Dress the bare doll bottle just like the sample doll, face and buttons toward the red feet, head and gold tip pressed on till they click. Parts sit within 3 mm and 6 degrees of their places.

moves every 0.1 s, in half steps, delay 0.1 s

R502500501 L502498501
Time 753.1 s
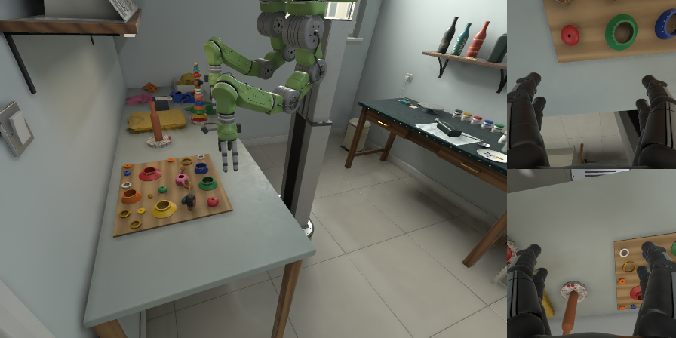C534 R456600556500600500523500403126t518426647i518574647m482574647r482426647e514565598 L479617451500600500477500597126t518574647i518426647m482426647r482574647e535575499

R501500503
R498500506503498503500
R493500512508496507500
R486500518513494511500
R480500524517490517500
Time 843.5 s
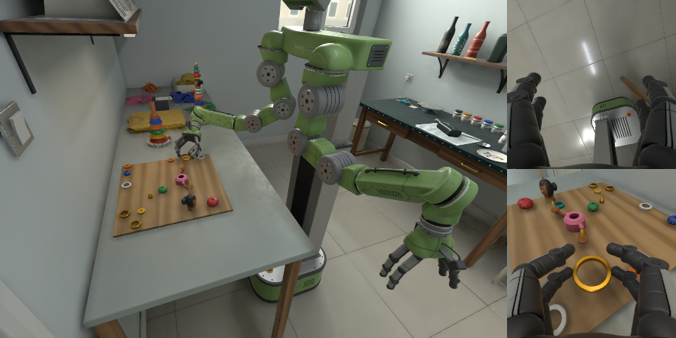C534 R422648507485545412401500517040t518472646i518527646m482535646r482465646e505617542 L606633341509598483400509502126t518574647i518426647m482426647r482574647e570601415

R493486508500502500500
R482472515500504500500
R469454528500508500500
R457438538500512500500
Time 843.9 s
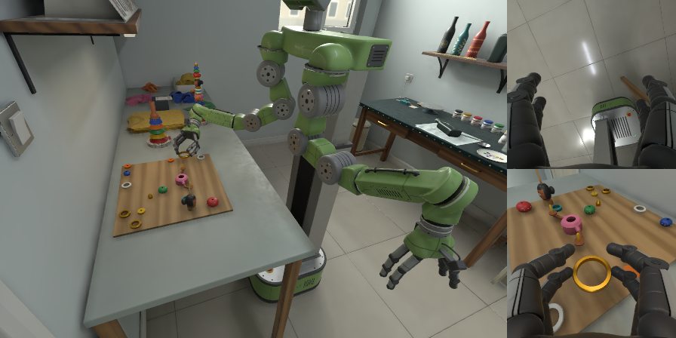C534 R419644509484545412402500519040t518472646i518527646m482535646r482465646e504616542 L606633341509598483400509502126t518574647i518426647m482426647r482574647e570601415

R448426545500514500500
R445422547500514500500
R442420548500514500500
R442418548500516500500
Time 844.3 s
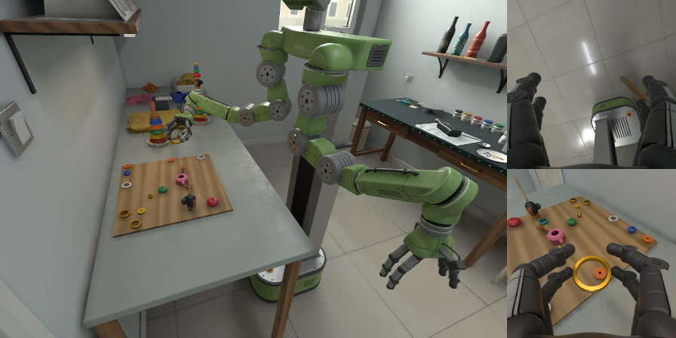C534 R408629518475545414404500528040t518472646i518527646m482535646r482465646e497611546 L606633341509598483400509502126t518574647i518426647m482426647r482574647e570601415

R445418547500516500500
R444418549500516500500
R444420549502516501500
R445420547501516503500
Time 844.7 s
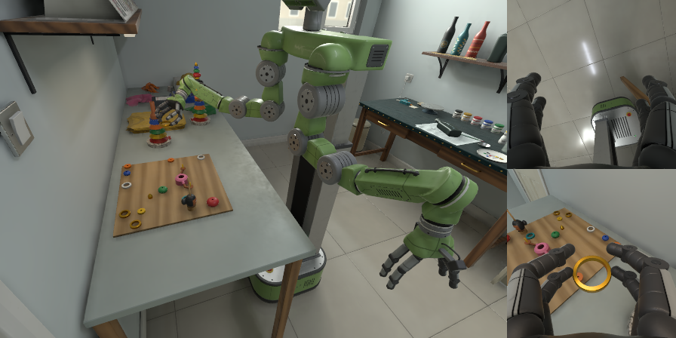C534 R395612528466545418408501538040t518472646i518527646m482535646r482465646e487603551 L606633341509598483400509502126t518574647i518426647m482426647r482574647e570601415

R444422549499514502500
R442426555500512500500
R444442570
R446460582502500501500
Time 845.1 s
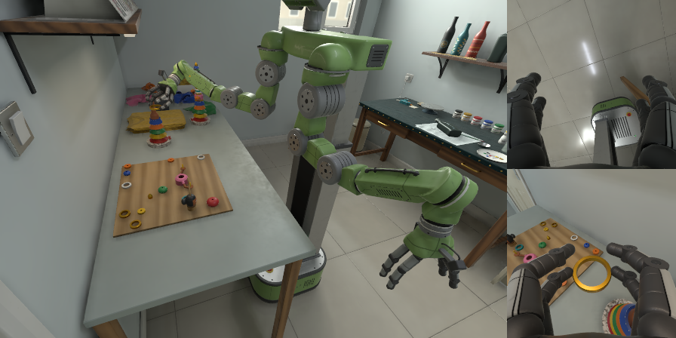C534 R382596539459546421411501546040t518472646i518527646m482535646r482465646e476593558 L606633341509598483400509502126t518574647i518426647m482426647r482574647e570601415

R452482588501500503500
R458498584499504502500
R471512566500508500500
R484512541502508501500
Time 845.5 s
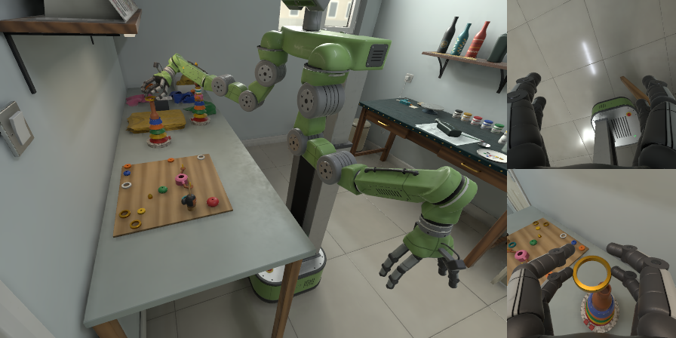C534 R372593557459545421411501546040t518472646i518527646m482535646r482465646e464581569 L606633341509598483400509502126t518574647i518426647m482426647r482574647e570601415

R494510519
R500504504502504501500
hold
hold
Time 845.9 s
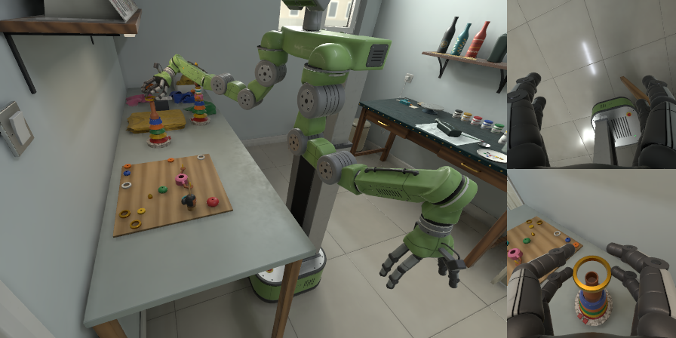C534 R371595561456546422413501549040t518472646i518527646m482535646r482465646e463580571 L606633341509598483400509501126t518574647i518426647m482426647r482574647e570601415

hold
R502498501
R502506501
R502522501
R504542500
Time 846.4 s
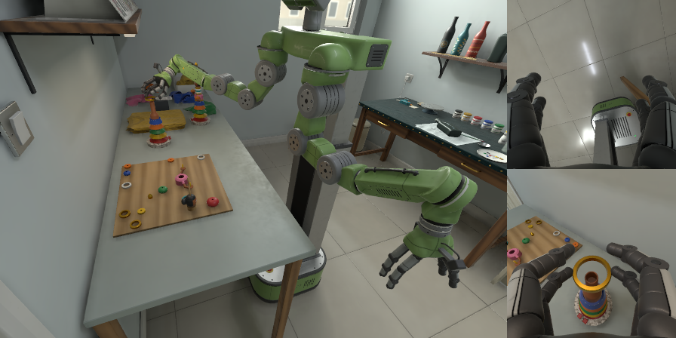C534 R370595561456546423413500549040t518472646i518527646m482535646r482465646e463581571 L606633341509598483400509502126t518574647i518426647m482426647r482574647e570601415

R504560500
R502562501
R502550501
R503536499
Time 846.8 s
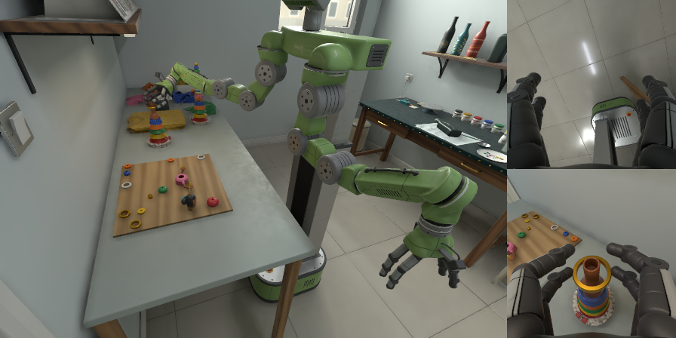C534 R371606561456546423413501549040t518472646i518527646m482535646r482465646e464586571 L606633341509598483400509502126t518574647i518426647m482426647r482574647e570601415

R503526499
R503522499
R502520501
R502518501
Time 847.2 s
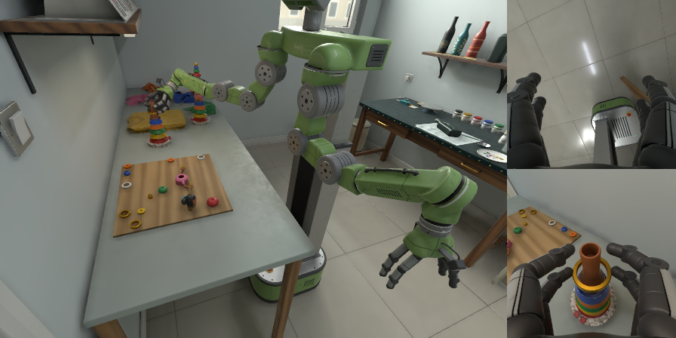C534 R371613560456546423413500549040t518472646i518527646m482535646r482465646e464589570 L606633341509598483400509502126t518574647i518426647m482426647r482574647e570601415

R502518501
R503518499t500499500i500501500m500494499r500506499
R503518499t500494501i500507501m500499500r500501500
R502514501t500488501i500513501m500506500r500494500
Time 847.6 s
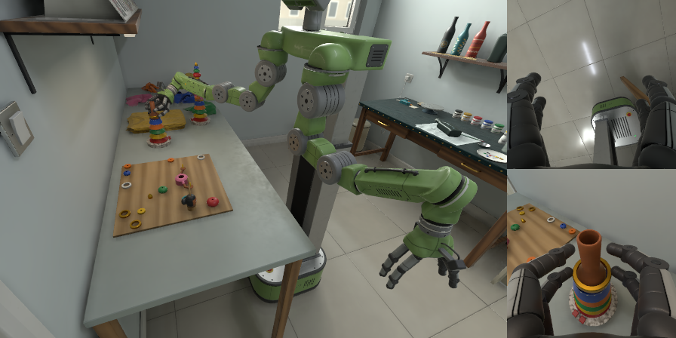C534 R370618560456546423413501549040t518472646i518527646m482535646r482465646e465591570 L606633341509598483400509502126t518574647i518426647m482426647r482574647e570601415

R502506501t500487501i500515501m500508500r500492500
Rm500508500r500492500
Rm500504500r500495500
Ri500502500r500498500
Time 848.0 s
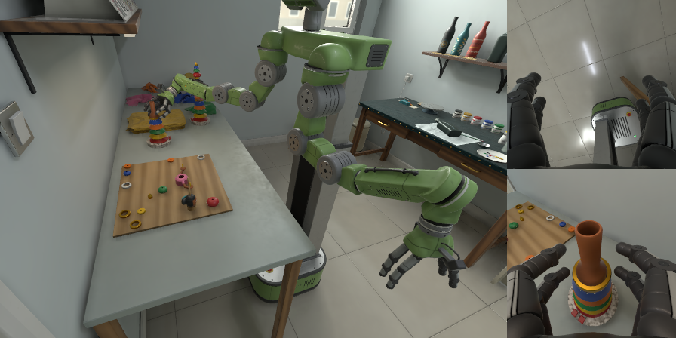C534 R371620561456546423413500549067t518459647i518541647m482542647r482459647e465592570 L606633341509598483400509502126t518574647i518426647m482426647r482574647e570601415

hold
hold
R504498500
R505498498
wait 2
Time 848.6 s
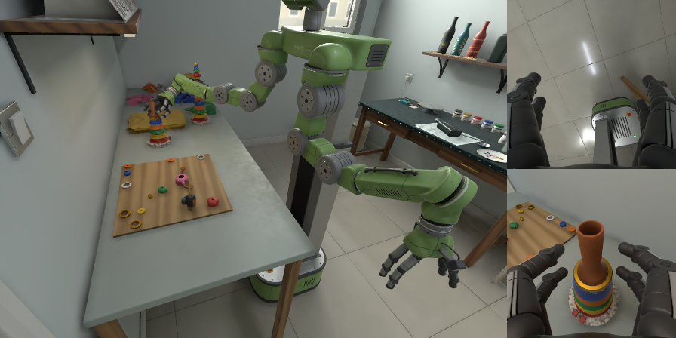C534 R371620560456546423413500550070t518458647i518543647m482543647r482457647e465592570 L606633341509598483400509502126t518574647i518426647m482426647r482574647e570601415

hold
R508486511
R515474522
R522458530
R528444529504500497500t500501500i500498500m500498500r500502500
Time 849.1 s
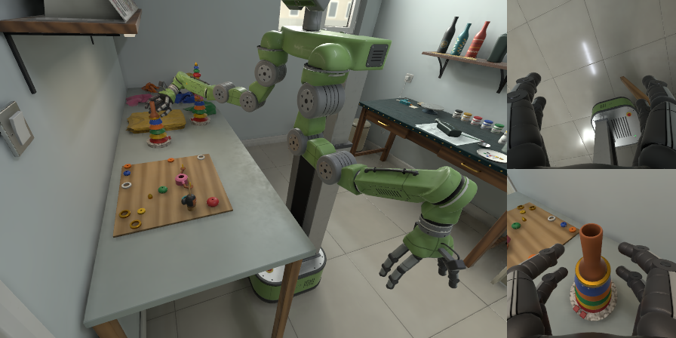C534 R373616563456546423413500550070t518458647i518543647m482543647r482457647e466591571 L606633341509598483400509502126t518574647i518426647m482426647r482574647e570601415

R528420511510500494500t500504500i500494500m500494500r500506500
R528406490515498493500t500501500i500498500m500498500r500502500e508460486
R528406465516498491500t500504500i500495500m500495500r500505500e505464478
R530418446516498491500t500499500i500502500m500501500r500499500
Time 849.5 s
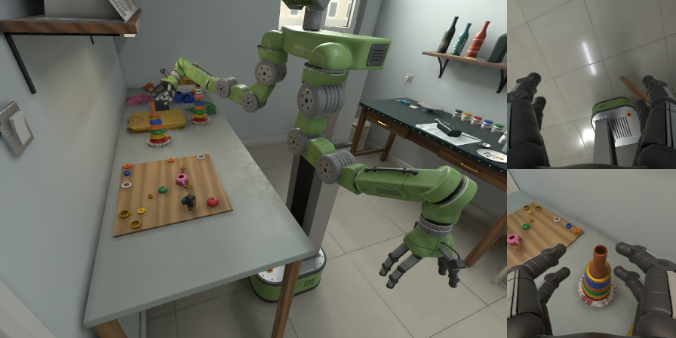C534 R378600565458554427413500550064t518460647i518539647m482540647r482460647e468585571 L606633341509598483400509501126t518574647i518426647m482426647r482574647e570601415

R529450422514498492500
R529480406510498494500
R527504396506498494500i500501500
R527514392505496496500m500501500r500499500
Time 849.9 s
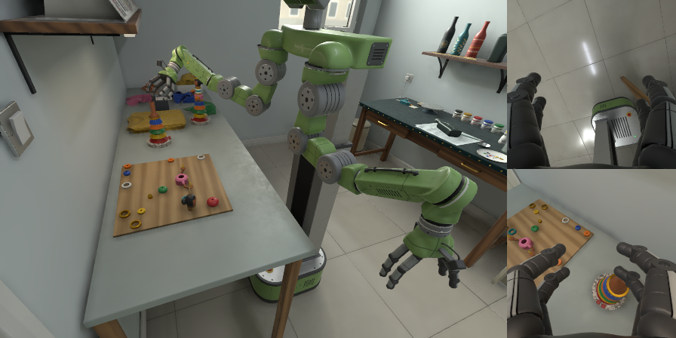C534 R384591548461562432413499550066t518459647i518541647m482540647r482460647e472582562 L606633341509598483400509502126t518574647i518426647m482426647r482574647e569601415

R526520391504496497500
R526520391504498497500e526536448 Le500498500
R529522393504498497500
R530524395504498497500
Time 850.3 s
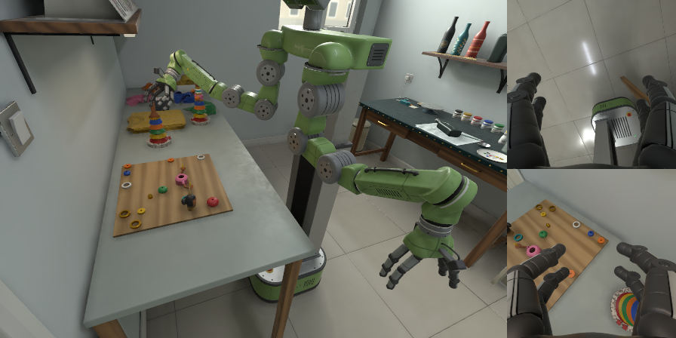C534 R389596524463566434413499549066t518459647i518541647m482541647r482459647e478589550 L606633341509598483400509502126t518574647i518426647m482426647r482574647e569601415

R531528398504498497500
R536534401504498497500
R540540406502498496500
R543546409502498496500
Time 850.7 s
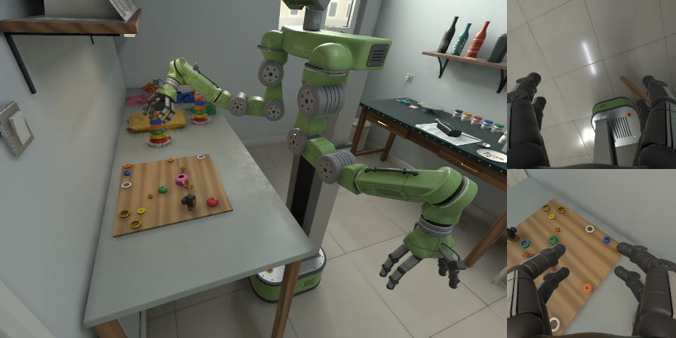C534 R396603502465568436412499548066t518459647i518541647m482541647r482459647e485596540 L606633341509598483400509502126t518574647i518426647m482426647r482574647e569601415

R544552415
R548558421501500498500
R551564428
R554568434500500500500
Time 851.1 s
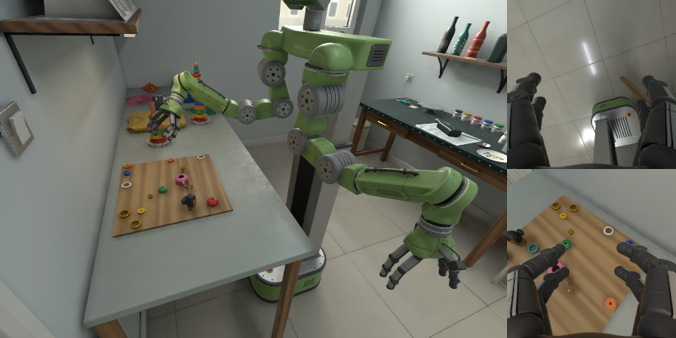C534 R406614484466570437412500548066t518459647i518541647m482541647r482459647e494603534 L606633341509598483400509502126t518574647i518426647m482426647r482574647e569601415

R558572440500500500500
R558576445
R555576453500502500500
R552570460
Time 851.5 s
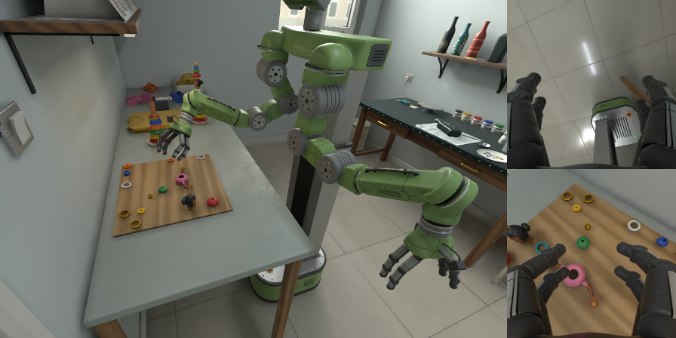C534 R418630471466570438413500548066t518459647i518541647m482541647r482459647e507611533 L606633341509598483400509502126t518574647i518426647m482426647r482574647e569601415

R540554472
R527536483
R513518493
hold
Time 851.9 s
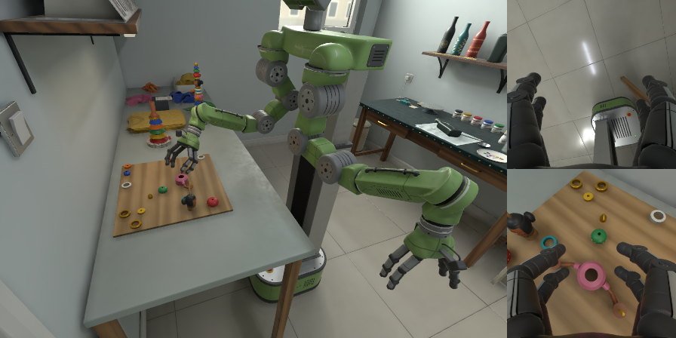C534 R425641465465570438413500549066t518459647i518541647m482541647r482459647e515615535 L606633341509598483400509502126t518574647i518426647m482426647r482574647e569601415

hold
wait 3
R500500504
hold
hold
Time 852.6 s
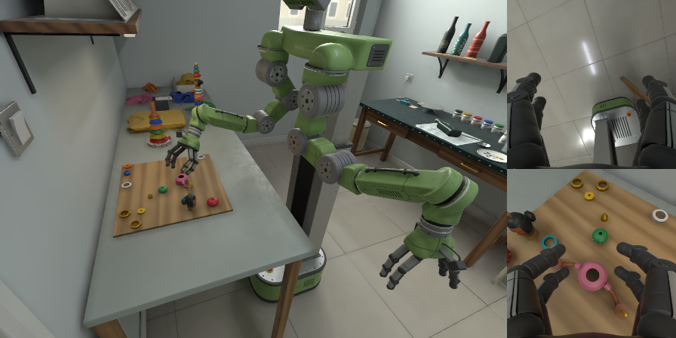C534 R425641465465570438413500549066t518459647i518541647m482541647r482459647e515615535 L606633341509598483400509502126t518574647i518426647m482426647r482574647e569601415

hold
R499510502
R499524502
R499536502
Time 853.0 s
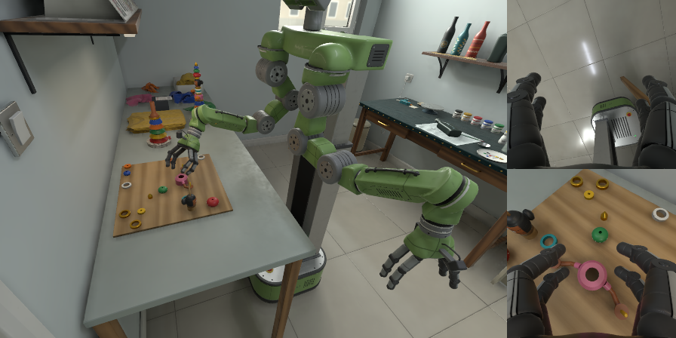C534 R425642466465570438413500549066t518459647i518541647m482541647r482459647e515616535 L606633341509598483400509502126t518574647i518426647m482426647r482574647e569601415

R501544503501502498500
R501538503
R502528501500500500500t500503500i500497500m500497500r500503500
R499520502t500508500i500492500m500492500r500508500
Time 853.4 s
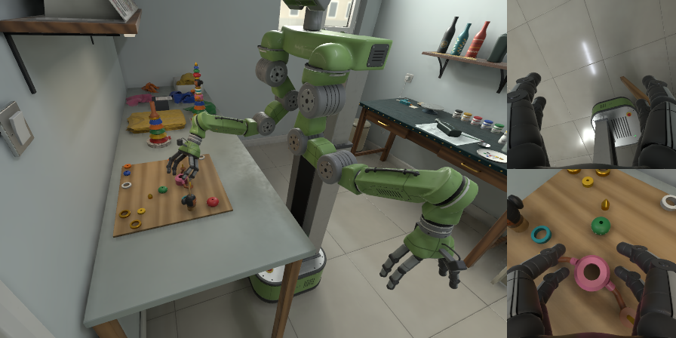C534 R425651465465571439413500550066t518459647i518541647m482541647r482459647e516618535 L606633341509598483400509502126t518574647i518426647m482426647r482574647e569601415

R501516503t500512500i500488500m500488500r500512500
R501508503t500501500i500498500m500498500r500502500
Rt500504499i500493499m500493499r500507499
Rt500506498i500490498m500488498r500511498
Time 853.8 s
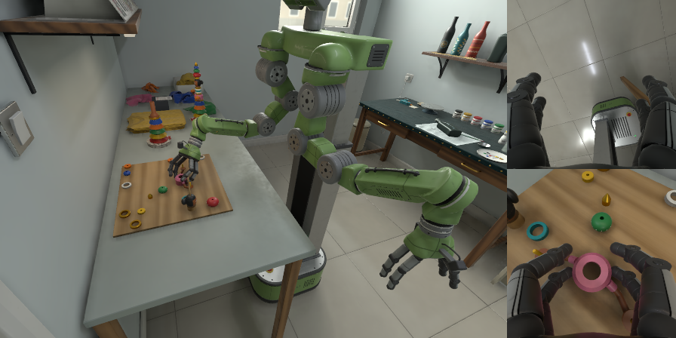C534 R425653465465571439413500549048t518468647i518532647m482534647r482466647e516618535 L606633341509598483400509502126t518574647i518426647m482426647r482574647e569601415

Rr500512498
Rt500507499i500490498m500486498r500513498
Ri500495499
R501488503
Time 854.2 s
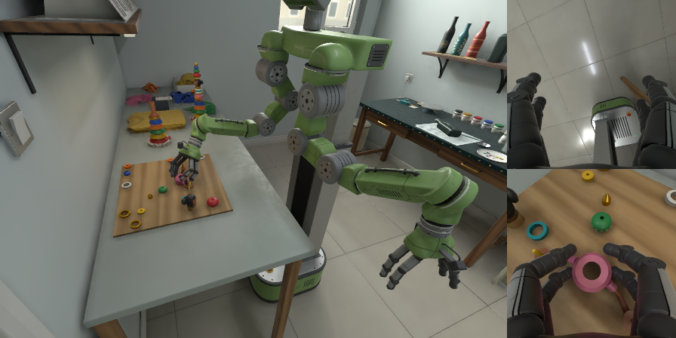C534 R425653465465571439413500549032t518475645i518522645m482533647r482467646e516619535 L606633341509598483400509502126t518574647i518426647m482426647r482574647e569601415

R499478502
R499466502m500487497
R501464503
R501476503
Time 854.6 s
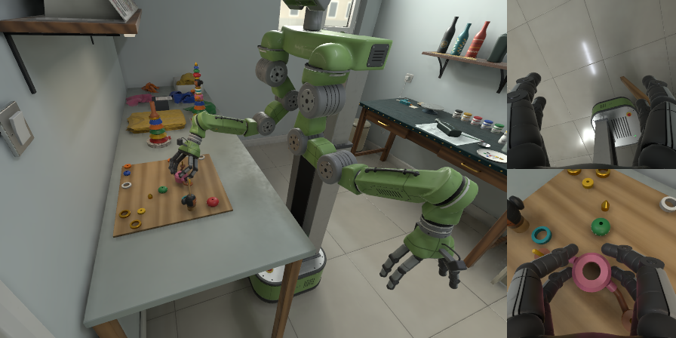C534 R425650465465571439413500549029t518476645i518521644m482533647r482467647e516617535 L606633341509598483400509502126t518574647i518426647m482426647r482574647e569601415

hold
hold
R490486506
R480472512
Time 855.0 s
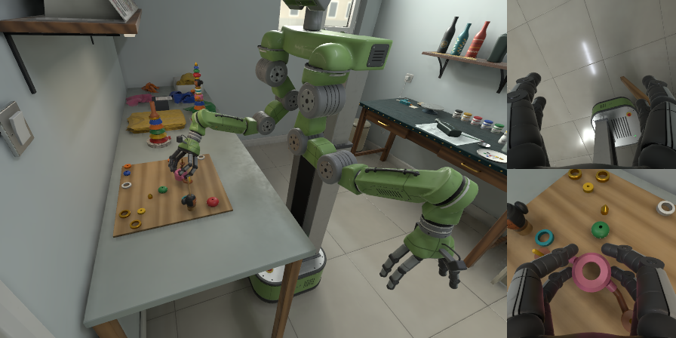C534 R425646466465571439413500549029t518476645i518521644m482532647r482467647e516617535 L606633341509598483400509502126t518574647i518426647m482426647r482574647e569601415

R463452521498502499500
R451438530
R443426542
R441424550500502500500
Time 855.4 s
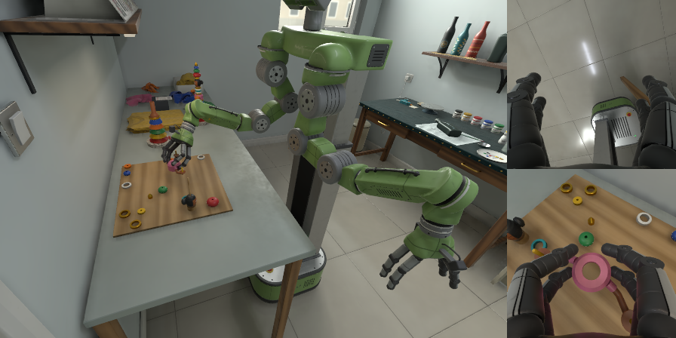C534 R418637469465571438413501550029t518476645i518520644m482532647r482467647e510614533 L606633340509598483400509502126t518574647i518426647m482426647r482574647e569601415

R442424555498502499500
R445424559498502499500e437476502 Le500498500
R447428567e439476508
R452432572500502500500e441470511
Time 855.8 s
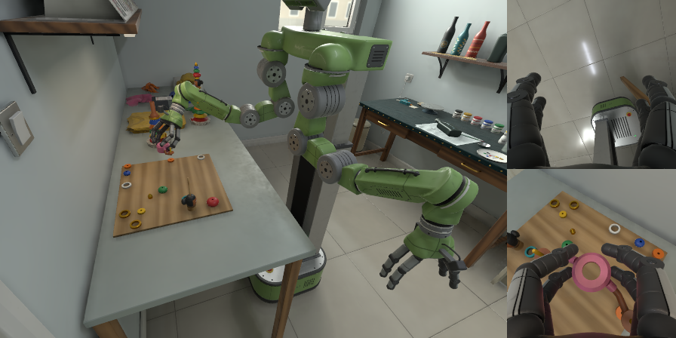C534 R406622480465570438414502551029t518476645i518520644m482532647r482467647e497607533 L606633340509598483400509502126t518574647i518426647m482426647r482574647e569600415

R456434576
R459438580500502500500e448466524
R462440586e449468527
R463444589
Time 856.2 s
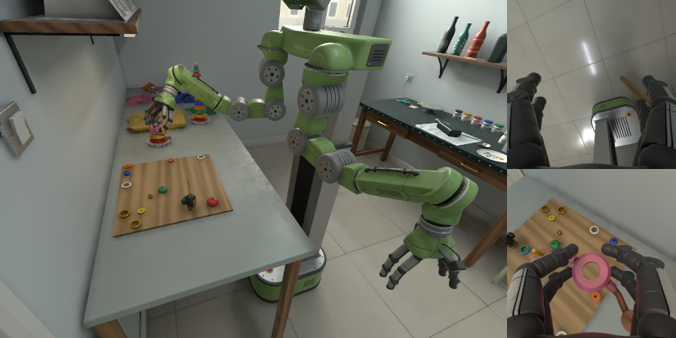C534 R395606498464570438414502552029t518476645i518520644m482532647r482467647e486600537 L606633341509598483400509502126t518574647i518426647m482426647r482574647e569600415

R466446591502502501500
R470448593
R470448593
R469452595500502500500
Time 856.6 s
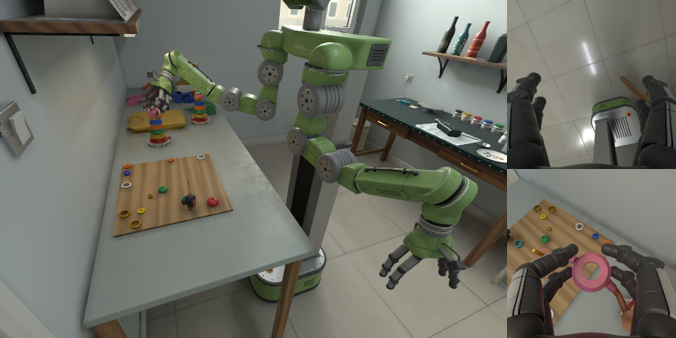C534 R387595517464570439415502552029t518476645i518520644m482532647r482467647e476591544 L606633341509598483400509502126t518574647i518426647m482426647r482574647e569600415

R467462598
R466474600
R463488601
R463500601499500502500e461472554
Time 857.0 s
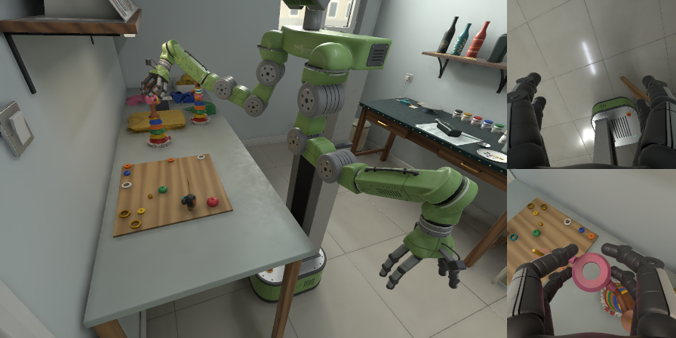C534 R379588538464570439415502552029t518476645i518520644m482532647r482467647e468580554 L606633341509598483400509502126t518574647i518426647m482426647r482574647e569600415

R463514596e462480552
R467522585498502499500e468484546
R477522563
R486518542
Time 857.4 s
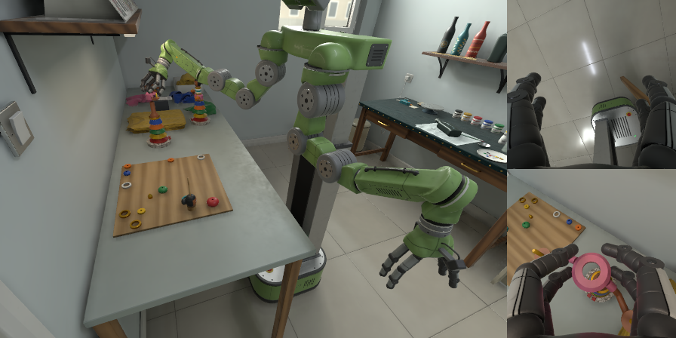C534 R372591557465570437415504552029t518476645i518520644m482532647r482467647e460574565 L606633341509598483400509502126t518574647i518426647m482426647r482574647e569600415

R494510519
hold
hold
hold
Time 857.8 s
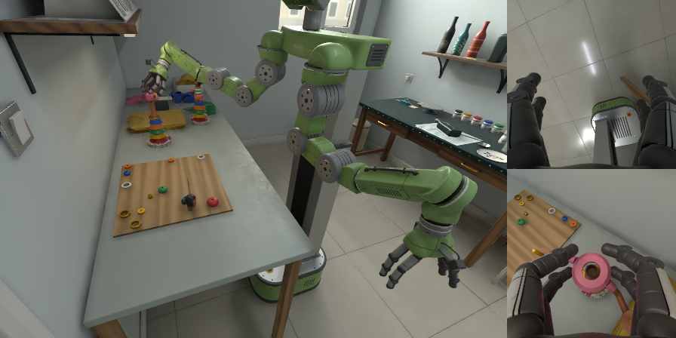C534 R370593561465570437415504552029t518476645i518520644m482532647r482467647e458573568 L606633341509598483400509502126t518574647i518426647m482426647r482574647e569600415

hold
R503498499
R504498497
R504498497500498500500
hold
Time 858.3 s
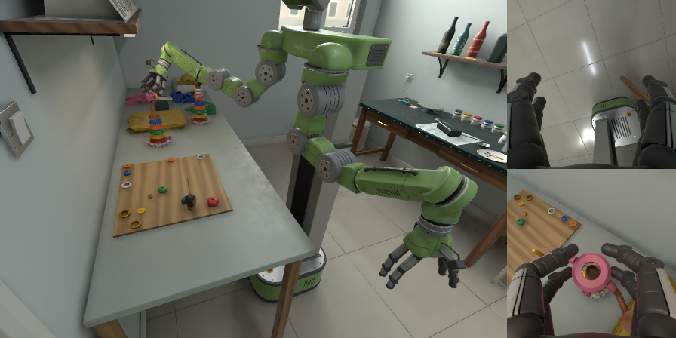C534 R370593561464570438415504553029t518476645i518520644m482532647r482467647e459574568 L606633341509598483400509502126t518574647i518426647m482426647r482574647e569600415

hold
hold
R500508496
R498518492502500501500
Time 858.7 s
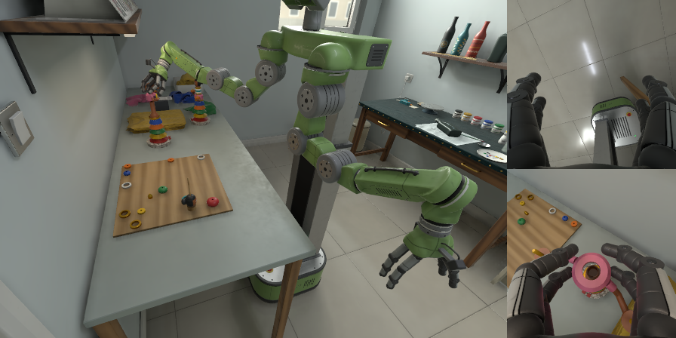C534 R370593560465570438415504552029t518476645i518520644m482532647r482467647e458573568 L606633341509598483400509502126t518574647i518426647m482426647r482574647e569600415

R497528494
R499528497
R503526499
R504520500
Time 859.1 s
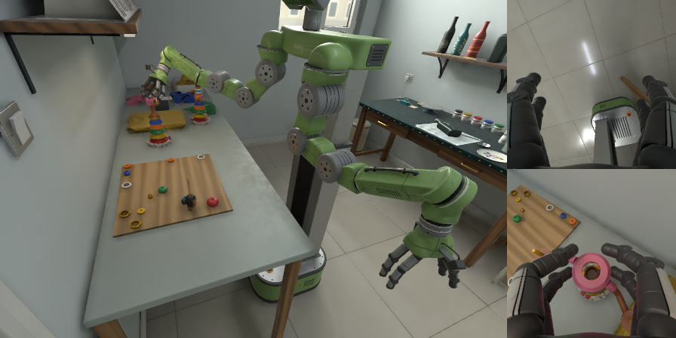C534 R370599559465570438415503552029t518476645i518520644m482532647r482467647e458577567 L606633341509598483400509502126t518574647i518426647m482426647r482574647e569600415

R502516501
R502514501
R502514501
R503518499
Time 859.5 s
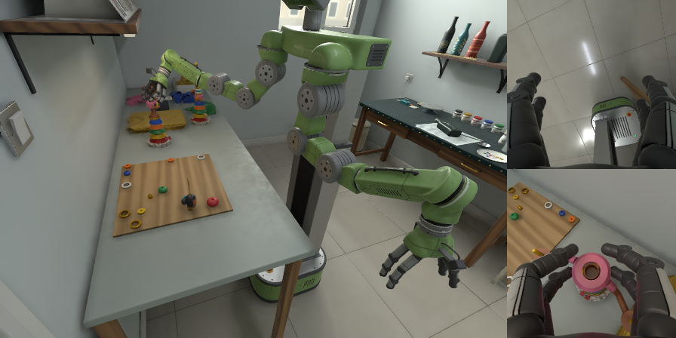C534 R370603559465570438415503552029t518476645i518520644m482532647r482467647e459579567 L606633341509598483400509502126t518574647i518426647m482426647r482574647e569600415

R503526499
R503534499
R502532501
R502524501
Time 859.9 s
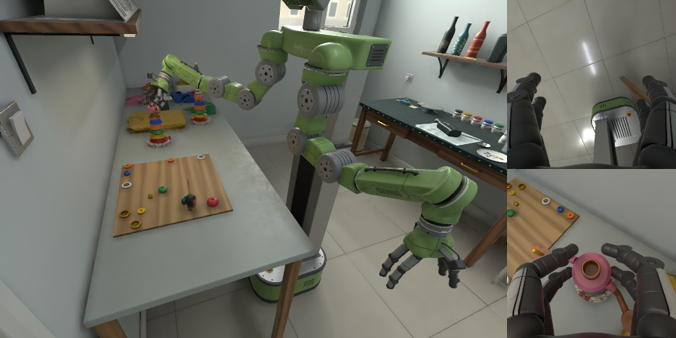C534 R370610559465570438415503552029t518476645i518520644m482532647r482467647e460583566 L606633341509598483400509502126t518574647i518426647m482426647r482574647e569600415

R502520501
R504518500i500501500m500488498
R503516499t500495501i500506501m500493499r500508499
R502514501t500487501i500515502m500503500r500498500
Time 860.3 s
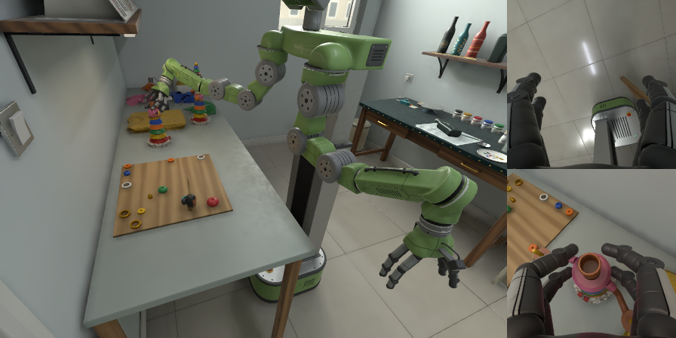C534 R370614559465570438415503552029t518476645i518521644m482532647r482467647e460585566 L606633341509598483400509502126t518574647i518426647m482426647r482574647e569600415

R502508501t500482501i500521502m500510500r500491500
Rm500510500r500490500
Rm500509500r500491500
Rm500504500r500496500
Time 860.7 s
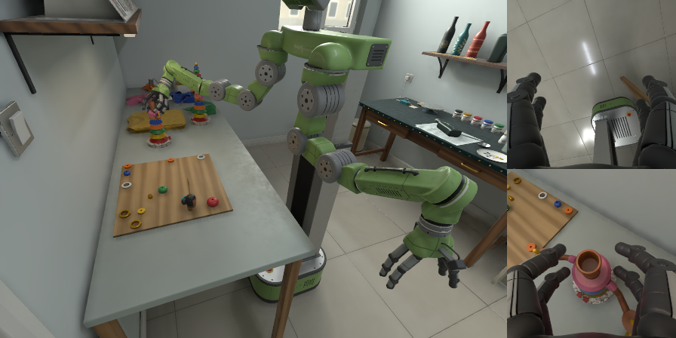C534 R370616559465570438415503552066t518459646i518540647m482541647r482459647e460587566 L606633341509598483400509502126t518574647i518426647m482426647r482574647e569600415

R502496501i500502500m500501500
R504482505
R506464506499500502500
R508446502
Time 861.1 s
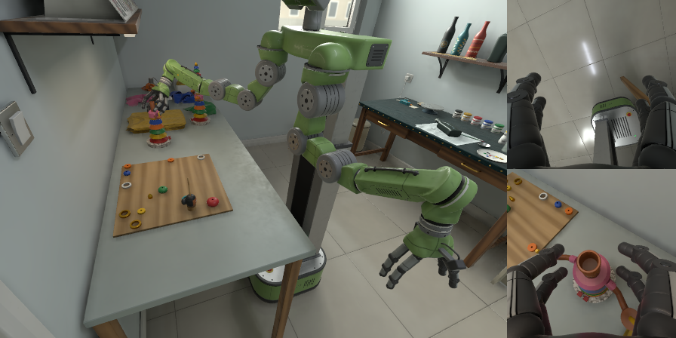C534 R370614560465570438415503552069t518457646i518543647m482543647r482457647e460586566 L606633341509598483400509502126t518574647i518426647m482426647r482574647e569600415

R509432491496498503500t500503500i500497500m500497500r500503500
R509428464490496506500t500509500i500492500m500492500r500508500e503484490
R509436434486494508500t500511500i500488500m500488500r500512500e508500477
R516456408490496506500t500502500i500496500m500496500r500504500e518518459
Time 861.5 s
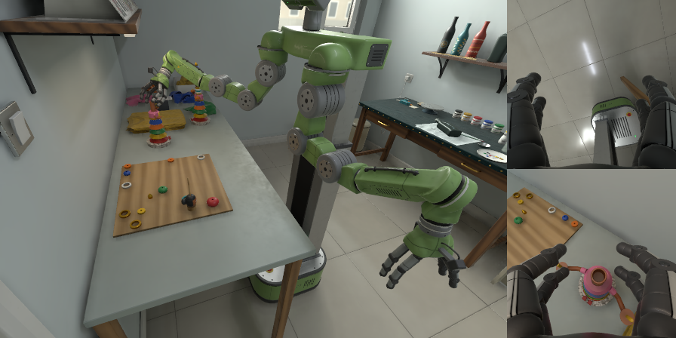C534 R371600555463566434414502551060t518463647i518539647m482539647r482461647e461581566 L606633341509598483400509501126t518574647i518426647m482426647r482574647e569600415

R525476395496500503500t500504499i500494499m500494499r500506499e527528446
R532496392500502500500t500503500i500497500m500497500r500503500e533540443 Le500498500
R532506392501502498500i500495499m500495499r500505499
R529518393498502499500t500501500i500499500m500499500r500502500
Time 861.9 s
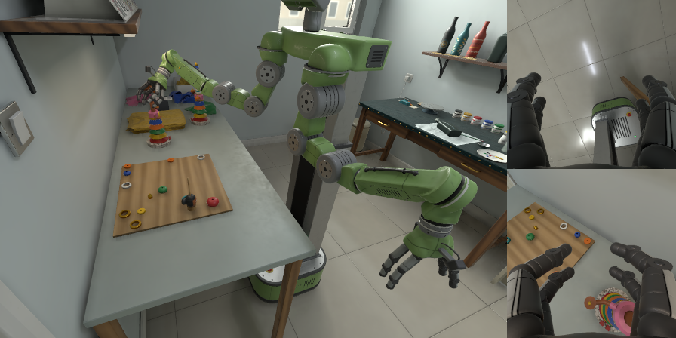C534 R376596533461564433414501551048t518468646i518532646m482532646r482468647e466587556 L606633341509598483400509501126t518574647i518426647m482426647r482574647e569600415

R526526394t500502500i500496500m500496500r500504500
R525534395496500503500t500500501i500501500m500500501r500500501
R523536396494498503500
R522538398494498503500t500499500i500502500m500501500r500499500
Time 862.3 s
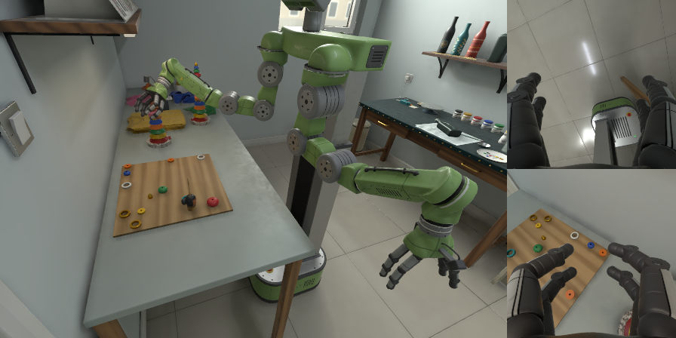C534 R381602510460563433415501552044t518470647i518530646m482530647r482470647e474596545 L606633341509598483400509502126t518574647i518426647m482426647r482574647e569600415

R522540398494498503500
R521540400494500503500
R521538400493500505500
R521538400493498505500
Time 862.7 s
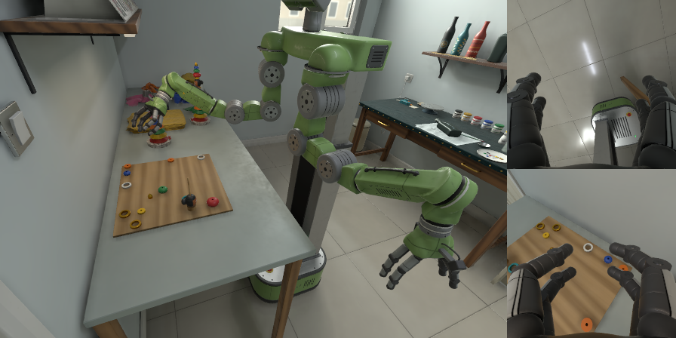C534 R385610488459559430414502552046t518469646i518531646m482531647r482469647e481604536 L606633341509598483400509502126t518574647i518426647m482426647r482574647e569600415

R522540398494498503500
R521540400495500504500
R521538400494500506500
R521538400493500505500
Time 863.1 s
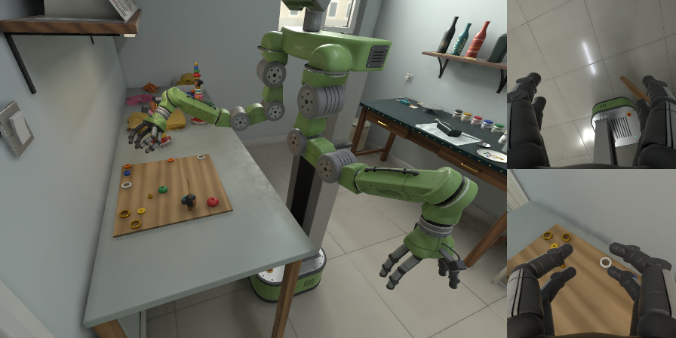C534 R389618468458556428414501551046t518469646i518531646m482531647r482469647e486610529 L606633341509598483400509502126t518574647i518426647m482426647r482574647e569600415

R522538398493498505500
R521538400493498505500
R521540400494500503500
R521538400494500503500
